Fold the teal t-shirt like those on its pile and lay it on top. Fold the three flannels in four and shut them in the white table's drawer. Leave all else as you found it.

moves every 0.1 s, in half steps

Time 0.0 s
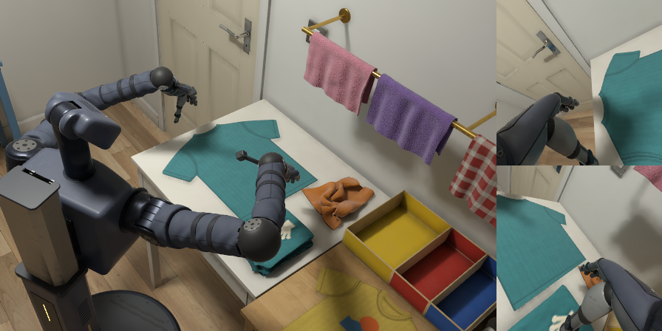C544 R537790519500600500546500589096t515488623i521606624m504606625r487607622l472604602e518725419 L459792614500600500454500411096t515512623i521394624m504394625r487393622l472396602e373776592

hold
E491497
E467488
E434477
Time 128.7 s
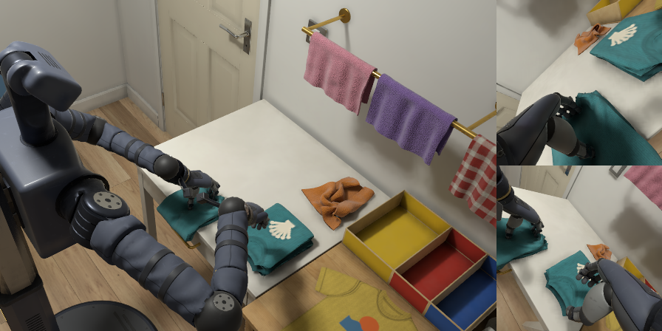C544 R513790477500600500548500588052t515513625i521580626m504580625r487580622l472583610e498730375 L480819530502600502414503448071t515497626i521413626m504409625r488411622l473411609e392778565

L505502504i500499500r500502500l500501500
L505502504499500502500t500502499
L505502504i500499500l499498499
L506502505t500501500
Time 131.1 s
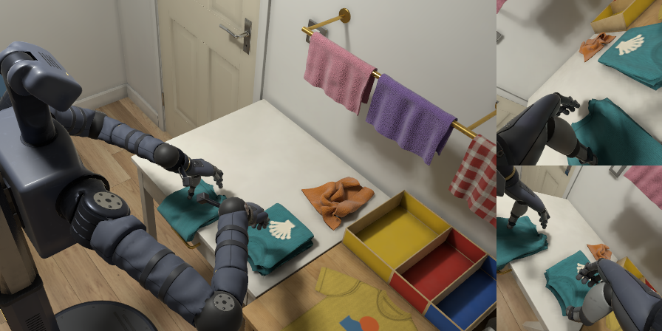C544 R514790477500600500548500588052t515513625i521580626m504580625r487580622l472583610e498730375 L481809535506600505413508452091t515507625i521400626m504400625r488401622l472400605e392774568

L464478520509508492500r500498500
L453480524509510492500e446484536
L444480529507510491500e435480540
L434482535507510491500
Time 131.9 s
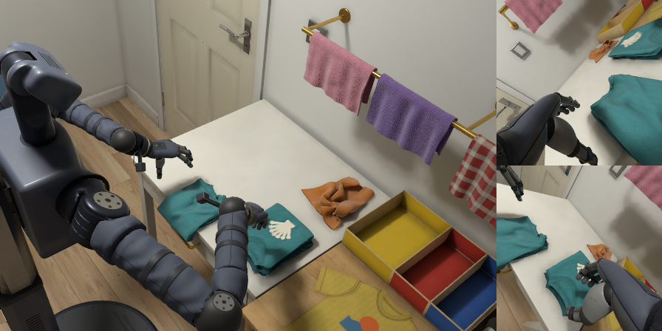C544 R513790477500600500548500588052t515513625i521580626m504580625r487580622l472583610e498730375 L454802550520597516409524465092t515507625i521400626m504400625r488400622l472400605e360766582

L483500509501502498500
hold
hold
hold
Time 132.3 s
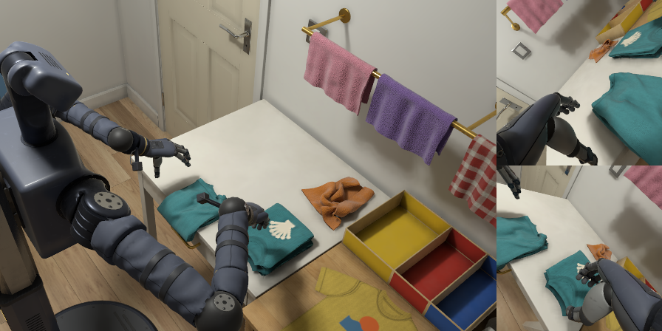C544 R514790477500600500548500588052t515513625i521580626m504580625r487580622l472583610e498730375 L454802550520597516409525466092t515507625i521400626m504400625r488400622l472400605e356764583

hold
hold
L499500502
hold
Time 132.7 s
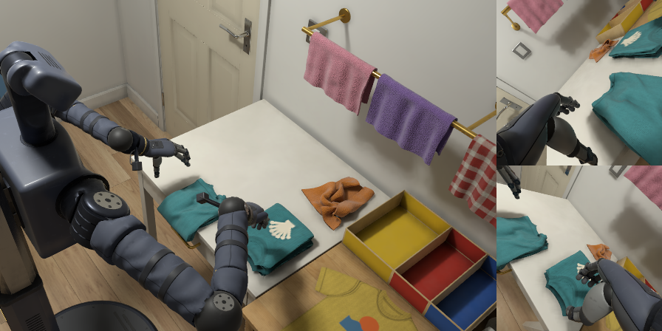C544 R514790477500600500548500588052t515513625i521580626m504580625r487580622l472583610e498730375 L454802550520597516409525466092t515507625i521400626m504400625r488400622l472400605e356764583

hold
hold
R473512505511500493500t500492500i500507500m500507500r500508500l500507499 L486504489502502491500t500499500r500503500l500502501e481500498
R446524511521500489500t500484500i500516500m500516500r500516500l501512498 L472510478504504482500t500491502i500504501m500503500e458504492
R433528511526498487500t500485500i500515500m500515500r500515500l501511497 L464512471503504480500t500498500i500502500e449508487
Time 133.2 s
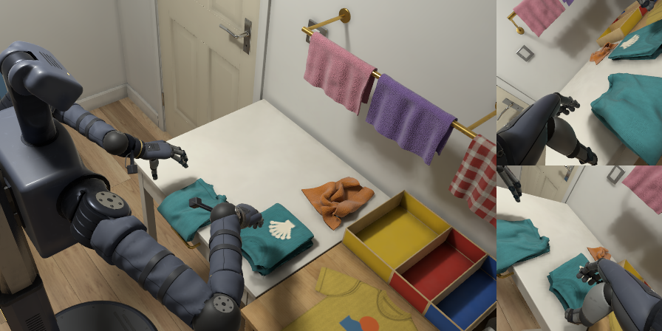C544 R508792478504600508548491587068t515505625i521588626m504588626r487589622l472590609e497731374 L451803548526595517411531467088t515504625i521401626m504401625r488402622l472401605e352765582

R433526511527498485500 L465514473505504478500t500494501i500503500
R437528512526498487500l500504498 L471516475505504478500t500483501i500508501m500505500
R443530514526498487500 L476518476503506480500t500501500i500499500m500501500
R446530513527498485500 L476518479503506480500t500494500i500503500m500503500
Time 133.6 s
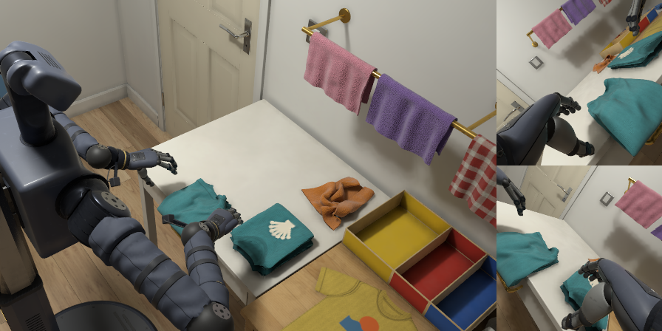C544 R495798482514595527545470584086t515496625i521597626m504597625r487597622l473597606e494736372 L445806542542589519416546472072t515493627i521407627m504405625r488402622l472402606e342767578

R447530512527498485500 L476518479503504480500t500511498i500496499m500498500
R450530512527500485500 L477518477505504478500m500498500
R454532512527500485500 L479520478505504478500t500508498i500497499
R459532513524498486500 L483522479503504480500
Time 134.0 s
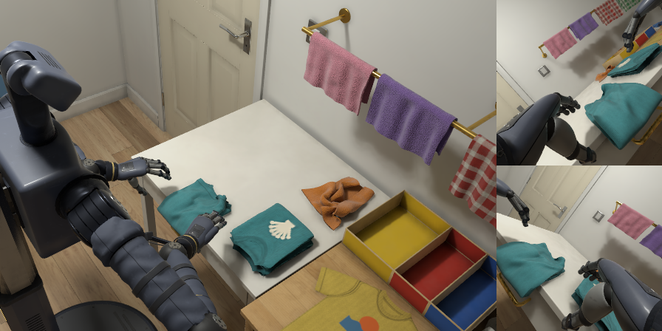C544 R484805485523586545540449576086t515496625i521597626m504597625r487597622l473598605e491748373 L441810538556580520423559476084t515503625i521403626m504404625r488402622l472402606e334769573

R460530515524498486500 L486520482503504480500
R460532515524498486500 L488520483503504480500
R462532513521498489500 L489522481505504481500
R464532513520498491500e481550521 L492524481505504481500
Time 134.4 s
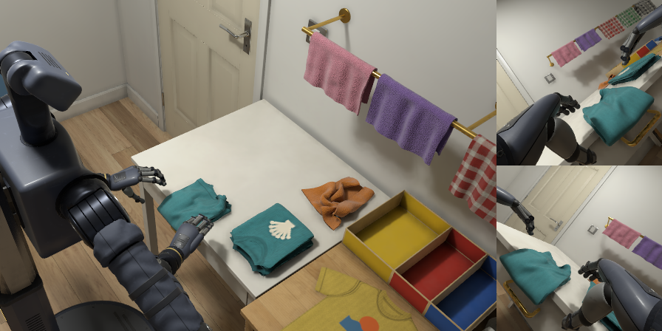C544 R476811488530575559533433567086t515496625i521597626m504597625r487597622l473598605e486761376 L439814534568570520432571480085t515503624i521403625m504403625r488402622l472402606e331772569

R467534512520500491500 L495526481504502482500e507522485
R469534514520500491500 L496526479505502484500e512524484
R470536515519498489500 L497528478506502482500
R472536513519498489500 L499530479505502481500
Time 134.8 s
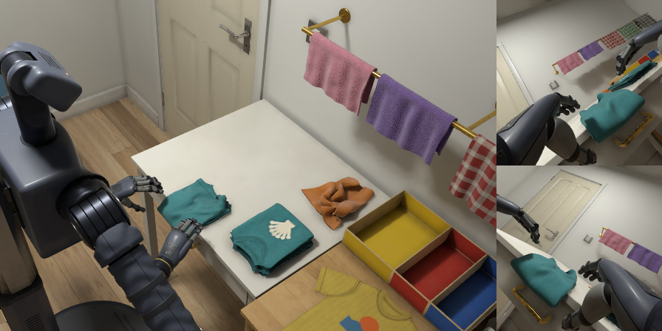C544 R469818491535562570527422556086t515496625i521597626m504597625r487597622l473598605e481772381 L438819529577560522442580484085t515503624i521403625m504403625r488402622l472402606e333778565

R473536512520500491500 L502530478504504482500
R476536511520500491500 L505530481505504484500
R480534512517498491500 L505530481504502485500
R488520508509498495500 L504518488503502490500
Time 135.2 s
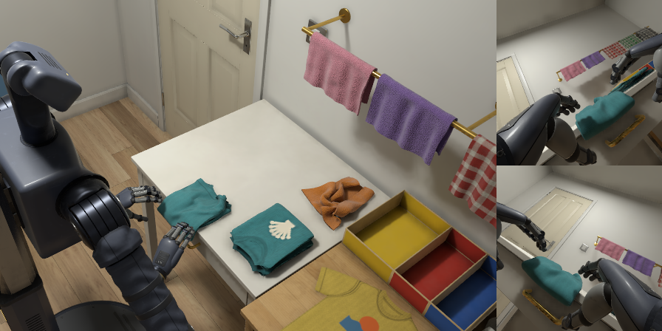C544 R464825494538548579521412544086t515496625i521597626m504597625r487597622l473598605e475781387 L439826525585549522453587488085t515503624i521403625m504403625r488402622l472402606e337784560

hold
L500500500500500500500
hold
hold
